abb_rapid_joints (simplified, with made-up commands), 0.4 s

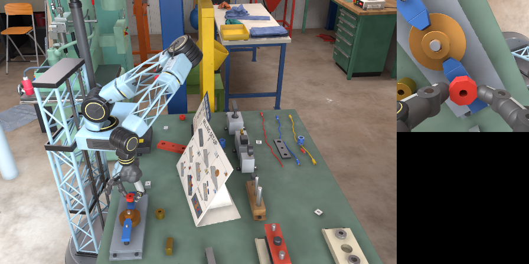R joints -7 58 -81 135 68 61 85, 301 -362 98, -5 2 -100, -92 39 5, 33, tips 0 -29 175, 30 94 176, 0 28 178, -30 95 176. Torso joints 558. Base. Camera 765 -1430 1103, -13 84 -53, 99 14 -2
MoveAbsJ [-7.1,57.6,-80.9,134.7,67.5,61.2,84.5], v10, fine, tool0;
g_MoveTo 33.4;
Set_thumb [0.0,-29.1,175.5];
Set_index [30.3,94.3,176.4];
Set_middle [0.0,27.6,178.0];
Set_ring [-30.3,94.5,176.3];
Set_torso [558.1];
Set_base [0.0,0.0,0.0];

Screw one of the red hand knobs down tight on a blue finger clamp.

MoveAbsJ [-5.8,62.8,-83.8,134.4,71.0,68.9,124.2], v60, fine, tool0;
g_MoveTo 18.6;
Set_thumb [0.0,-18.8,172.5];
Set_index [30.3,94.3,176.7];
Set_middle [0.0,11.6,173.0];
Set_ring [-30.3,95.0,176.5];
Set_base [-0.2,0.0,0.0];
